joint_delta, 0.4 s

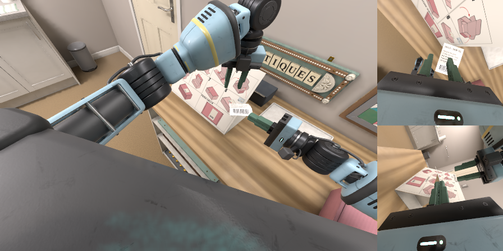R joints 63 55 -72 113 -7 7 -17, 482 -86 201, 46 89 -7, 11 3 99, 0. L joints 94 -4 -52 58 57 -115 63, 558 3 259, -1 1 -100, 21 -98 -1, 34. Torso joints 483. Base. Head 18 54. Camera 126 23 576, 56 18 -81, 31 -95 0

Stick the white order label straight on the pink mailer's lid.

R490454483480486507485500 L519506477494532508507500 B500500500
